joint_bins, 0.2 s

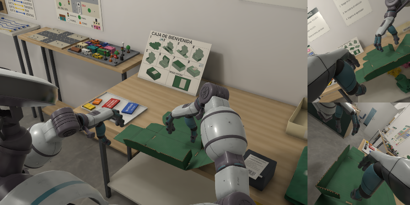R joints 93 28 -48 83 87 -84 -47, 804 -42 103, 3 2 -100, 0 100 2, 85, tips 21 5 153, 30 110 155, 6 111 154. L joints 49 35 -21 144 8 -90 46, 623 172 128, 41 -7 -91, -91 -9 -41, 72, tips 21 -12 153, 30 -104 155, 6 -105 154. Torso joints 366. Base. Camera -97 -578 898, 68 51 -52, 60 -80 -1

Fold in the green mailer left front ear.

129 125 126 125 127 126 124 181 128 128 128 128 128 128 128 128 128 128 128 128 129 128 128 128 153 128 128 128 128 128 128 128 128 128 128 128 128 128
